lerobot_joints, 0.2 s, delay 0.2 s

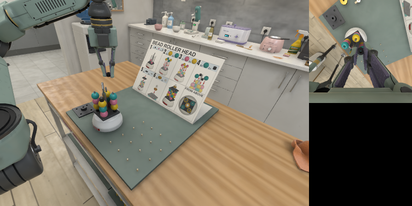R joints -76 115 57 108 54 109 -95, 583 82 236, 0 -1 -100, 76 -65 1, 13. Torso joints 602. Base. Camera 241 -349 470, 69 44 -57, 57 -82 6
{"j1.pos": -76.2, "j2.pos": 115.1, "j3.pos": 57.0, "j4.pos": 108.0, "j5.pos": 53.7, "j6.pos": 109.4, "j7.pos": -95.3, "grip.pos": 11, "t1.pos": 601.6, "forward.pos": 0.0, "left.pos": 0.0, "turn_left.pos": 0.0}

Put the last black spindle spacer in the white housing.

{"j1.pos": -78.4, "j2.pos": 113.9, "j3.pos": 56.1, "j4.pos": 108.3, "j5.pos": 54.3, "j6.pos": 110.6, "j7.pos": -94.9, "grip.pos": 6, "t1.pos": 601.6, "forward.pos": 0.0, "left.pos": 0.0, "turn_left.pos": 0.0}
